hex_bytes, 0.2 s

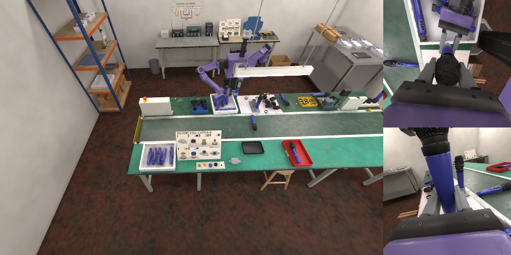R 515 1307 1597, 97 0 -23, -23 0 -97, 36. L 510 1185 1598, 0 100 0, 15 0 99, 53. Base. Camera 1481, -2 77 64, 100 2 0

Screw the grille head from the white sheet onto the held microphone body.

800800800800800800B948048058218008008008B3800800800
